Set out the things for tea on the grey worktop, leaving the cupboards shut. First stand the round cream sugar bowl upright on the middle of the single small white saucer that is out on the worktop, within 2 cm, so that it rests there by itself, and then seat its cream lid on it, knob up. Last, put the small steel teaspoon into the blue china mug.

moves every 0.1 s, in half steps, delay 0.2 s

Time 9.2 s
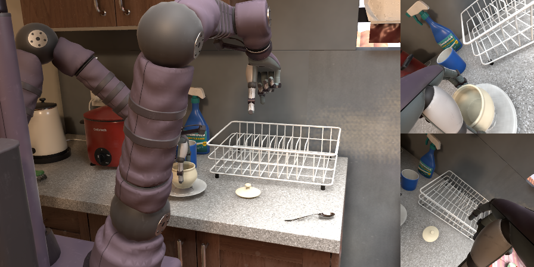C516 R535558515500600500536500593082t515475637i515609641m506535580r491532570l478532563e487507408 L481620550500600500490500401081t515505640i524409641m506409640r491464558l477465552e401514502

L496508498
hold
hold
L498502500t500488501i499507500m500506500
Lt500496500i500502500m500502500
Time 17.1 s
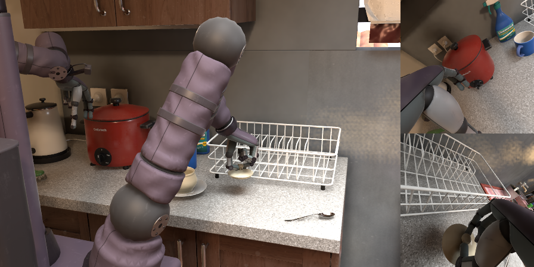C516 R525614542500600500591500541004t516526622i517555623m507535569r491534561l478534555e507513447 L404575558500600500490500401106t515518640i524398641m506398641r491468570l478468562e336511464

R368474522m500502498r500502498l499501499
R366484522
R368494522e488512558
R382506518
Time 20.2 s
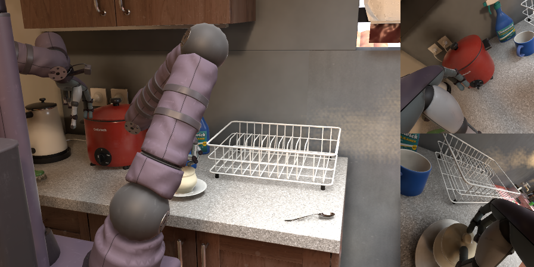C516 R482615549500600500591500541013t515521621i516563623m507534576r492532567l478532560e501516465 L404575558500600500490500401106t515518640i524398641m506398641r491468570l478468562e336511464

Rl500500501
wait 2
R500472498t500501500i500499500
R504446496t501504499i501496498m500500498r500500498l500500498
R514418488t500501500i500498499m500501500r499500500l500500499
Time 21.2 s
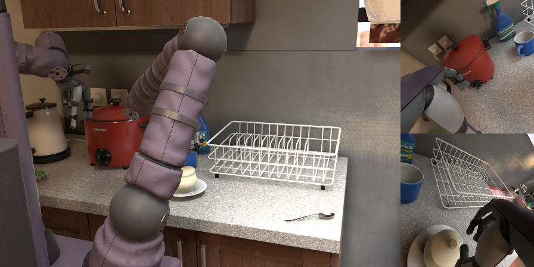C516 R485602547500600500592500539007t516525621i516559621m507535578r491532568l478532561e499512456 L404575558500600500490500401106t515518640i524398641m506398641r491468570l478468562e336511464

R548492464502546498500m500500501r500500501l500500501
R558496456502548498500t500498501m500500502
R562498452504548498500t500499500l500500501
R564498450504548498500
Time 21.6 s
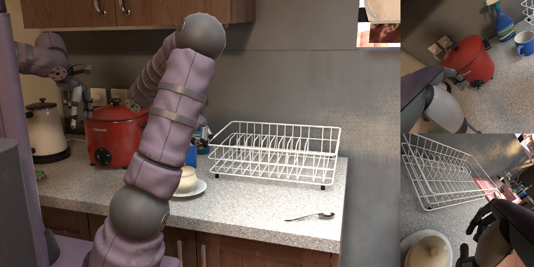C516 R493599542501600501599499515007t516525622i516559622m507535579r491532570l478532562e499511454 L404575558500600500490500401106t515518640i524398641m506398641r491468570l478468562e336511464

R564500450502550498500
R564498450502550498500
R564498450502550498500
R564498450502548498500
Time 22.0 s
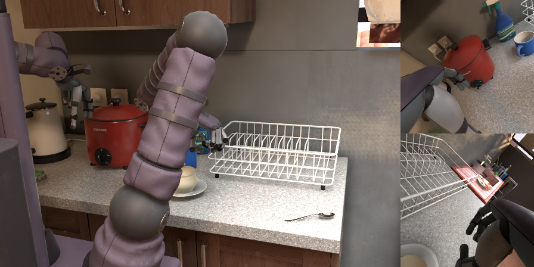C516 R504599534502600503599498486008t516525622i516559622m507535580r491532570l478532563e499510450 L404575558500600500490500401106t515518640i524398641m506398641r491468570l478468562e336511464

R564500450502548498500
R562502452502548496500
R560504454502548496500
R556506456502548496500
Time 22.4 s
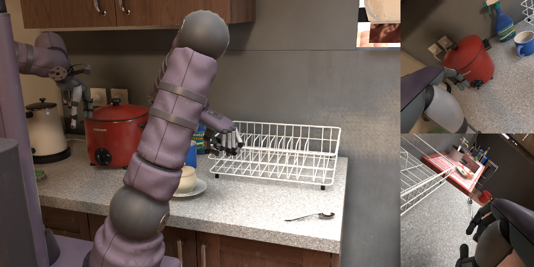C516 R513599527504600503593498463008t516524622i516559622m507535580r491532570l478532563e500510448 L404575558500600500490500401106t515518640i524398641m506398641r491468570l478468562e336511464

R554508458504548498500
R550510460504548498500
R548512464504548498500
R544514466502550498500e520512510
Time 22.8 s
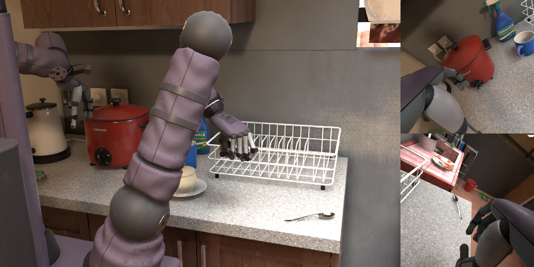C516 R524601520507600504577497436008t516524622i516559622m507535580r491532570l478532563e502510447 L404575558500600500490500401106t515518640i524398641m506398641r491468570l478468562e336511464

R546520464502550498500
R560532454502548498500
R576548440502546498500
R586566434502546498500
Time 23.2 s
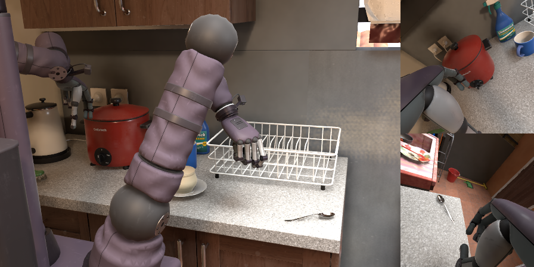C516 R532604514509600503555498417008t516524622i516559622m507535580r491532570l478532563e505512449 L404575558500600500490500401106t515518640i524398641m506398641r491468570l478468562e336511464

R586578434504546498500
R576584442504544498500
R564584450504540498500e512516538
R552576458502536498500e494512554 Le494502504
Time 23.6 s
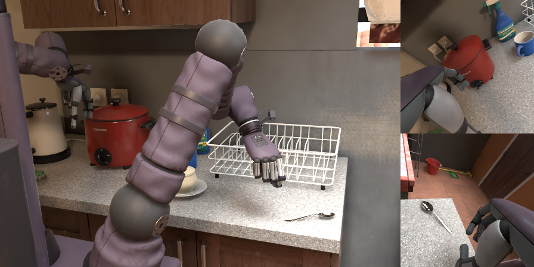C516 R547616504510599502532499405008t516524622i516559622m507535580r491532570l478532563e510515450 L404575558500600500490500401106t515518640i524398641m506398641r491468570l478468562e336511464

R542564466502530498500e482510558
R530544476502522498500e486508546
hold
R506506492500506498500
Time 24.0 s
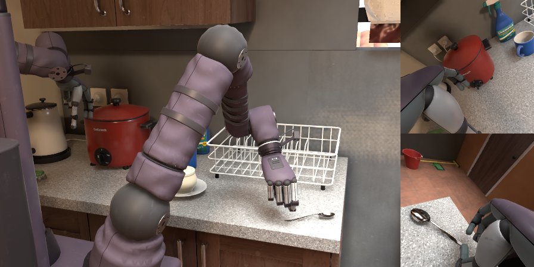C516 R555628498511599501513500401008t516524622i516559622m507535580r491532570l478532563e509517458 L404575558500600500490500401106t515518640i524398641m506398641r491468570l478468562e335511464

R500500496
hold
hold
hold
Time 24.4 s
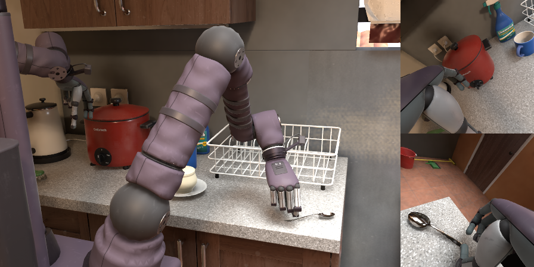C516 R556629497512599501511500401008t516524622i516559622m507535580r491532570l478532563e508517460 L404575558500600500490500401106t515518640i524398641m506398641r491468570l478468562e335511464

R496516498e494504514
R494532498502500500500e490508526
R494542498e490510534
R496536498e492510530
R498522496
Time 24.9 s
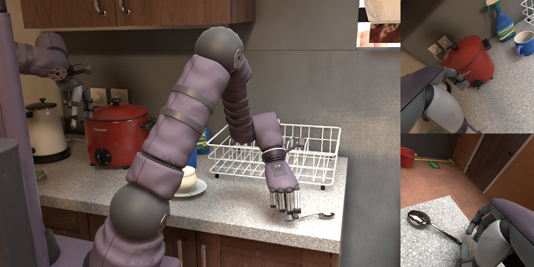C516 R555632497512599501511500401008t516524622i516559622m507535580r491532570l478532563e508518462 L404575558500600500490500401106t515518640i524398641m506398641r491468570l478468562e335511464

R498510498
hold
hold
Rt501505500i500496500
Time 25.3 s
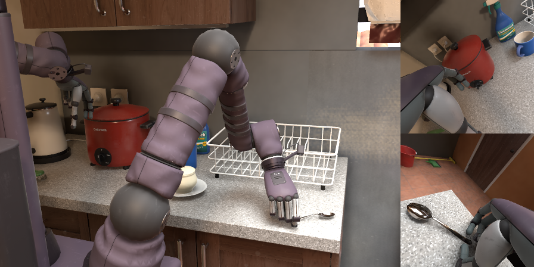C516 R555636497512599502511500401008t516525621i516559622m507535580r491532570l478532563e506519465 L404575558500600500490500401106t515518640i524398641m506398641r491468570l478468562e335511464

hold
Ri500496500
Ri500496501
Ri500496501
Rt500502500i501495500
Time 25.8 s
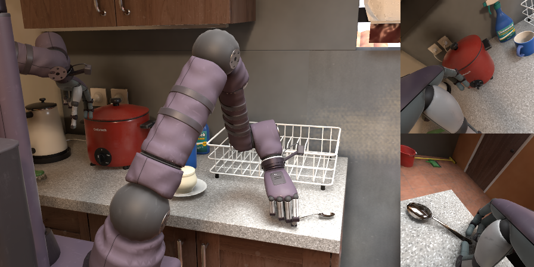C516 R555636497512599502511500401001t517529621i517556622m507535580r491532570l478532563e506519465 L404575558500600500490500401106t515518640i524398641m506398641r491468570l478468562e335511464

Rt500503500i501495500
Ri500495500
Rt500498500i499500500
Rt500505498i501494496m500500498r500500499l500500498
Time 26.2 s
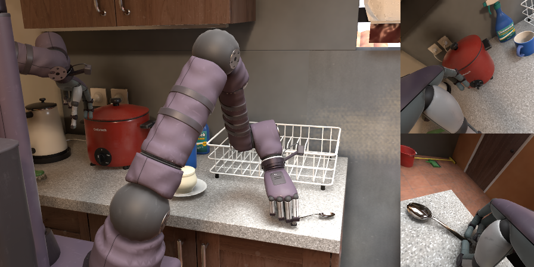C516 R555636497512599501511500401000t517531621i517551623m507535580r491532570l478532563e506519465 L404575558500600500490500401106t515518640i524398641m506398641r491468570l478468562e335511464

R498500498m500500496r500500496l500500497
R498490498i501495497m500500496l500500497
R498478498i501494497m500500496r500501497l500501497
R500458498t500504499i501495498m500501497r500501498
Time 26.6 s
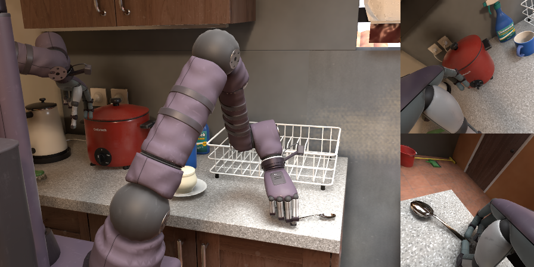C516 R555636497512599502511500401000t517531621i517550622m507535576r491533566l478532560e506519465 L404575558500600500490500401106t515518640i524398641m506398641r491468570l478468562e335511464

R500442498
R500434498
R498436498
R500456498
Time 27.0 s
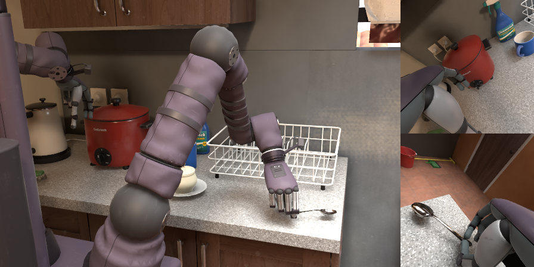C516 R555628497512599502511500401000t517531622i517550623m507536573r491534565l478533558e505516461 L404575558500600500490500401106t515518640i524398641m506398641r491468570l478468562e335511464

R500476500
hold
hold
hold
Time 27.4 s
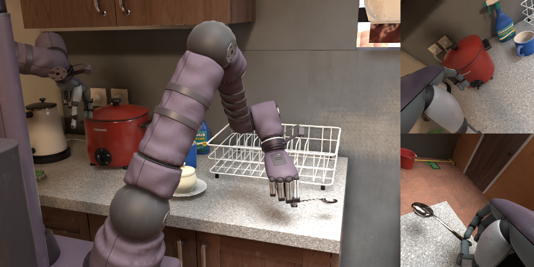C516 R555623497512599502511500401000t517531622i517550623m507536573r491534564l478533558e504515458 L404575558500600500490500401106t515518640i524398641m506398641r491468570l478468562e335511464

R488478498494492500500
R474456500488482500500
R460428502482472502500
R450412504478464502500
R446402506474460502500
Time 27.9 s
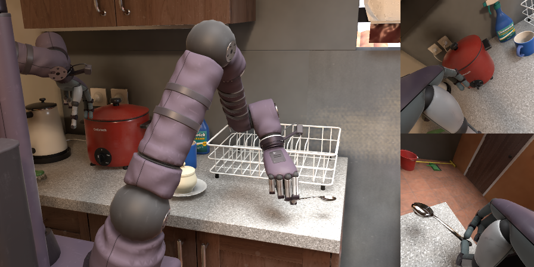C516 R553619497512599498517497401000t517531622i517550623m507536573r491534564l478533558e502513456 L404575558500600500490500401106t515518640i524398641m506398641r491468570l478468562e335511464

R442400506474458502500
R440402510472458500500
R440406514472458500500
R440414524472458500500t500505498i501495497
